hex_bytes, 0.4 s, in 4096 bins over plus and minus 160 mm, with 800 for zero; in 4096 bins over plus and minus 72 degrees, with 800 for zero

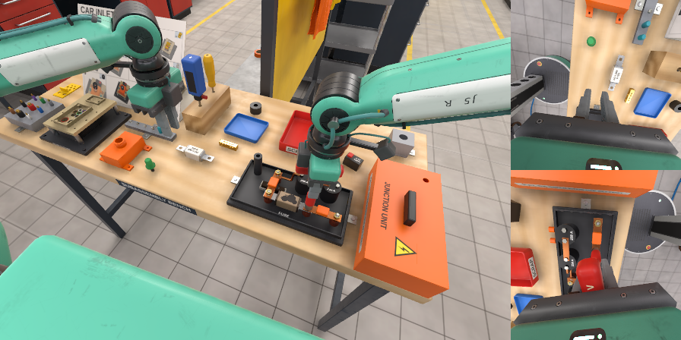R 123 426 306, 1 100 0, -14 0 -99, 21. L -196 377 441, 0 100 0, 38 0 92, 18. Base. Camera 547, 0 77 64, 100 0 0

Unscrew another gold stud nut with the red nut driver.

80C8137FD7F87FD298FFF800800800800800800D4F800800800
